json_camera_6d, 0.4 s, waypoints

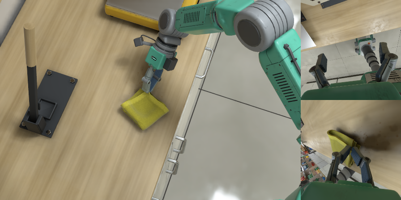R -8 -35 1483, -35 82 45, 59 -18 79, 3. L -181 351 965, -2 40 91, 37 -85 38, 116. Base. Camera 1377, 2 -40 -92
{"right": {"position": [-0.008, -0.035, 1.483], "rotation": [-0.729, -0.544, 0.416, 0.587, -0.183, 0.789], "gripper": 0.003}, "left": {"position": [-0.181, 0.351, 0.965], "rotation": [-0.928, -0.346, 0.135, 0.371, -0.847, 0.381], "gripper": 0.116}, "base": [0.000, 0.000, 0.000]}

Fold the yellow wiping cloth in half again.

{"right": {"position": [-0.009, -0.038, 1.479], "rotation": [-0.732, -0.524, 0.435, 0.593, -0.175, 0.786], "gripper": 0.000}, "left": {"position": [-0.181, 0.351, 0.965], "rotation": [-0.928, -0.346, 0.135, 0.371, -0.847, 0.381], "gripper": 0.116}, "base": [0.000, 0.000, 0.000]}
